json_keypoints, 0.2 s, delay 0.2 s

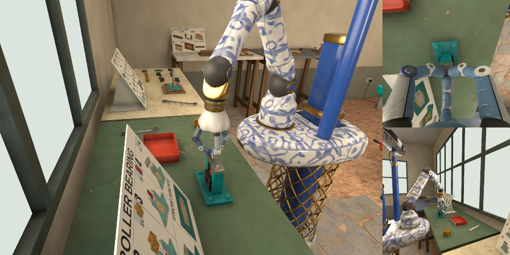R 418 233 109, -1 1 -100, -82 57 1, 8, tips 0 -12 132, 10 6 133, -10 7 132. Base. Camera 624 802 508, -21 -86 -46, -97 22 2
{"arm": {"points": [418.8, 231.6, 228.9, 429.7, 224.5, 108.8, 406.7, 240.7, 109.1], "thumb": [0.0, -11.9, 131.8], "index": [10.4, 6.4, 133.0], "middle": [-9.8, 6.9, 131.5]}, "base": [0.0, 0.0, 0.000]}

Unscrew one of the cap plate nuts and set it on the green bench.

{"arm": {"points": [420.4, 232.5, 229.6, 428.6, 236.4, 109.5, 409.5, 230.5, 109.7], "thumb": [0.0, -8.4, 129.5], "index": [3.0, 2.1, 127.8], "middle": [-5.8, 3.9, 129.5]}, "base": [0.2, 0.0, 0.000]}
